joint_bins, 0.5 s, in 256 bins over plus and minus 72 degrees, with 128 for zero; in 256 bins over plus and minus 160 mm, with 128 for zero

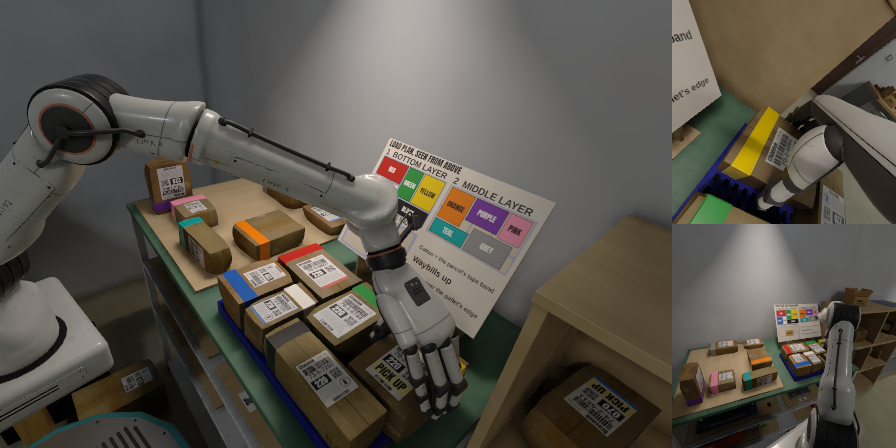R joints 45 37 75 -56 62 57, 502 -586 96, -3 1 -100, -16 -99 -1, 136, tips 21 -16 175, 30 149 177, 6 148 178, -18 148 173, -39 141 149. Torso joints 476. Base. Camera 67 -735 625, 68 53 -51, 65 -76 8

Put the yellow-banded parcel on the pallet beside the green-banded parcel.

131 130 120 139 135 113 254 128 130 129 128 128 128 128 128 128 128 129 128 128 130 127 128 128 128 128
